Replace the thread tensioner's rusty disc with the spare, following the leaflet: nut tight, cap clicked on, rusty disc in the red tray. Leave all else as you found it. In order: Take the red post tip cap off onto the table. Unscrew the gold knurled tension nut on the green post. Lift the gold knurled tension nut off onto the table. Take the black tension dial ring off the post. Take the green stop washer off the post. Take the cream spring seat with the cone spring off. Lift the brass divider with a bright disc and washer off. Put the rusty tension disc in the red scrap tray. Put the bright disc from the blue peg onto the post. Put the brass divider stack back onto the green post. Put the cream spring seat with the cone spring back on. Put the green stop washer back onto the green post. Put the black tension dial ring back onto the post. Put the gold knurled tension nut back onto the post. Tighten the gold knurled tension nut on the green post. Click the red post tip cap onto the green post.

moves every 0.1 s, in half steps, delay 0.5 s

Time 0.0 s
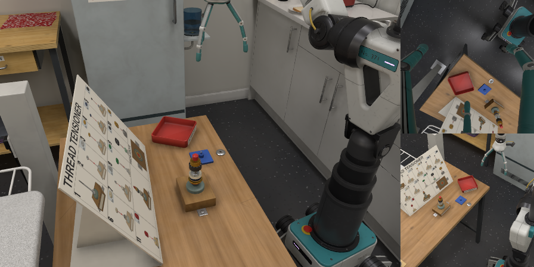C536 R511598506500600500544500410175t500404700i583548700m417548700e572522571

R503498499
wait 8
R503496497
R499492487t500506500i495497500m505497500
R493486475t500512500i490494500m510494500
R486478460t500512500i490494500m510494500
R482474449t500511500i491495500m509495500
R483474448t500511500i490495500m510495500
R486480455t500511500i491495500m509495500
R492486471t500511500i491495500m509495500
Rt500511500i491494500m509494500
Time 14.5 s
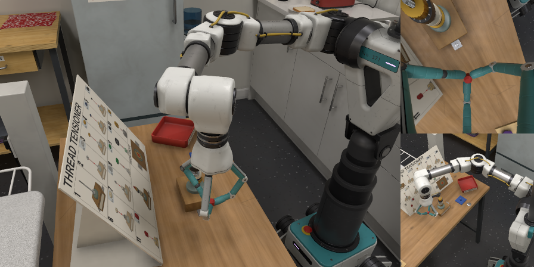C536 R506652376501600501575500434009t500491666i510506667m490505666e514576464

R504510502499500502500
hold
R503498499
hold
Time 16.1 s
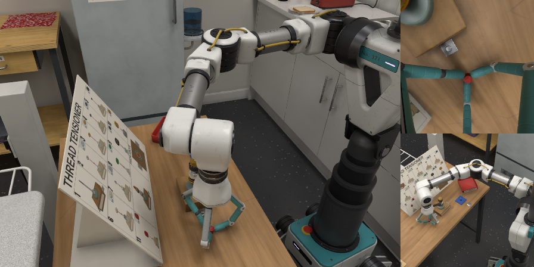C536 R506666375500600500575500434014t500487666i512508667m488507667e513583464

R502504501i499500500
R502510501t500498502
R503498499
Rt500502499i496497498m504497498
Rt500506497i492495495m509494495
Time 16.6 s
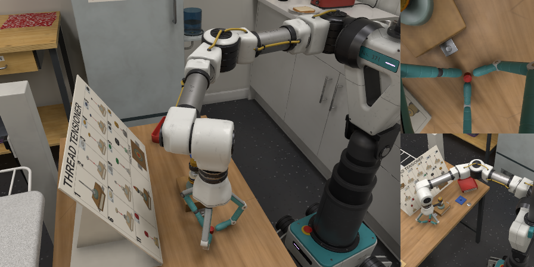C536 R506666375500600500575500434024t500482667i516509667m484509667e513583464

Rt500511494i488493493m513492493
Rt500509496i491495496
Rt500508497i491495497m508495497
R502494501t500505498i494496498m506497498
R502478501t500501499i498499499m502499499
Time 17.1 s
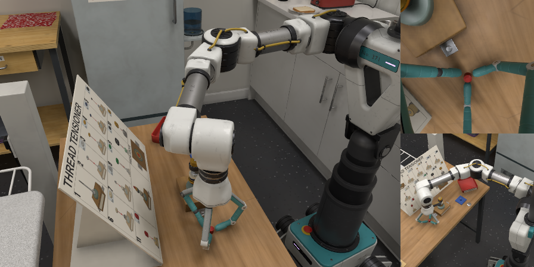C536 R506666375500600500575500434019t500483666i513508666m487508666e514583464

R502458501t500499500i501500499m500500499
R503426499t500498500i502501499m499500499
R502402501t500498499i502501499m498501499
R501382503t500497499i502501499m498501499
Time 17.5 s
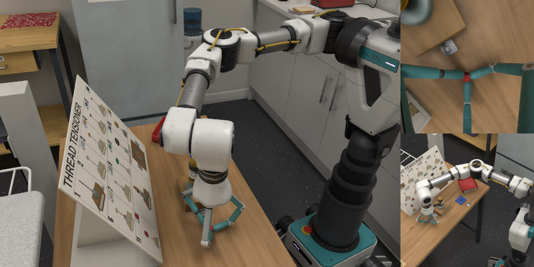C536 R506666375500600500575500434010t500487664i509506665m491505665e513583464

R501376507t500493501i506504501m493504501
R498392514t500494502i507504502m492504502
R496414520t500495503i506503503m493504503
R496444520501504498500i504502502
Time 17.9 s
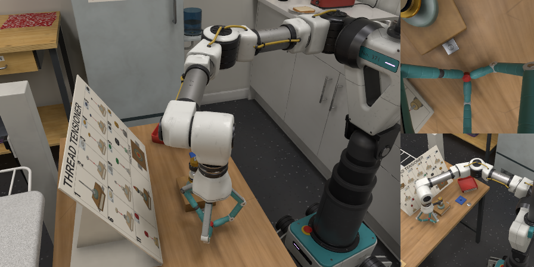C536 R506656375500600500575500434014t500485664i511507664m490506664e513579465

R496462520501512498500
R496472520500522500500m499501501
R494472526502530501500i501500501
R493472534502538501500
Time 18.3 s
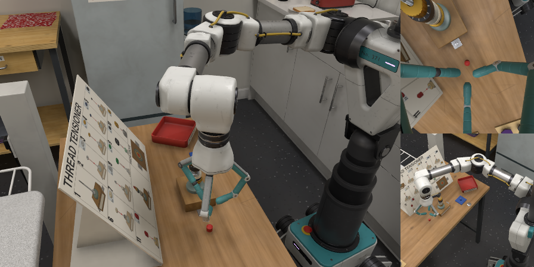C536 R505639377500600499575500434030t500478666i518511666m481511666e513570467

R490474541500542500500
R487478549500544500500
R484480554500546500500
R484484556500546500500
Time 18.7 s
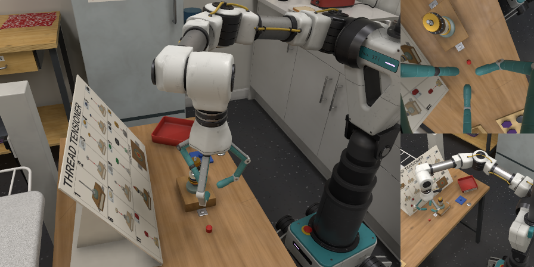C536 R504634380500600499570500428034t500477667i520512667m480512667e513567470

R483486558500546500500
R483488558500546500500
R484488556501544498500
R488490545503540499500
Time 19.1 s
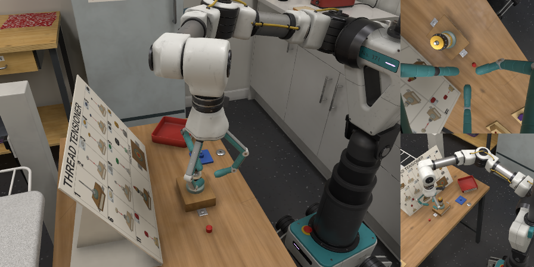C536 R502630388500600500548500412034t500477667i521512668m480512667e511565477

R493496534503532499500
R496506524502522501500
R496518520500514500500
R499536513
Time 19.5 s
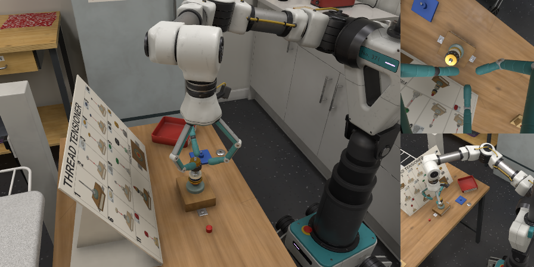C536 R498628398500600499524499403034t500477667i521512668m480512667e509564487

R500550506
R502548501
R502536501
R503518499
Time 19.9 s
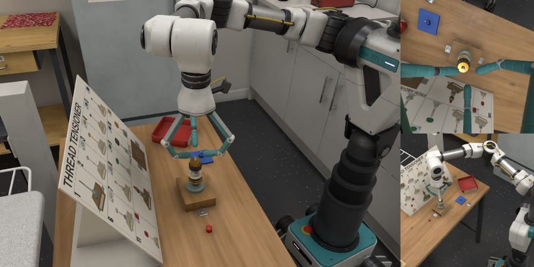C536 R497628403500600500509500400034t500477667i521512668m480512667e508564491

hold
hold
hold
hold
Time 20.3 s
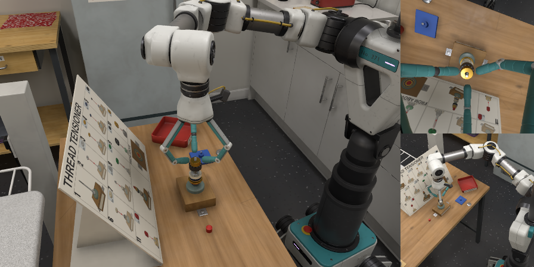C536 R497636404500600500508500400034t500477667i521512668m480512667e507567492

R504498500
R506498500
hold
hold
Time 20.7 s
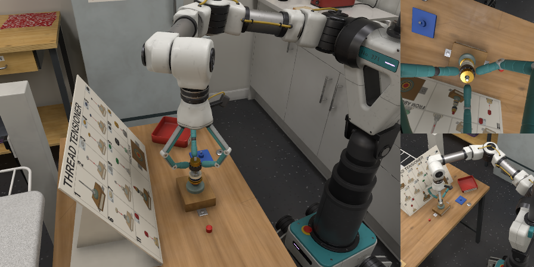C536 R497637404500600500508500400034t500477667i521512668m480512667e507568492

hold
Rt500502501i497499500m502498500
Rt500508501i493496500m507496500
Rt500508500i493496500
Rt500506497i493496497m507496497
Rt500512492i486492491m515491491
R503498499t500518487i479488485m521487485
Rt500514491i484491490m517490489
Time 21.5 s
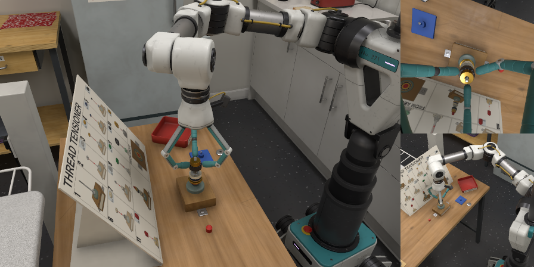C536 R497637404500600500508500400031t500478668i519511668m481511667e507568493

R503496499500494500500t500513492
R503496499502488501500
R503496499502482501500
R503496499502476501500
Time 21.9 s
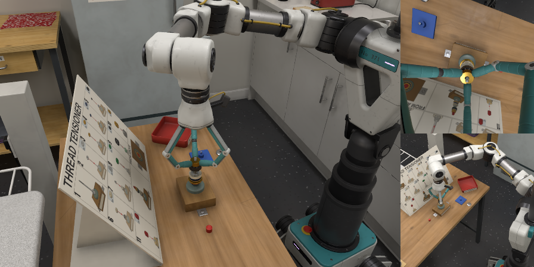C536 R497638404500600500508500400019t500484666i514508666m486508666e507568493

R503496499500470500500t500515491i482490488m519488487
R503496499500462500500t500512493i484491491m517490490
R503496499500448500500i484491490
R503496499500432500500
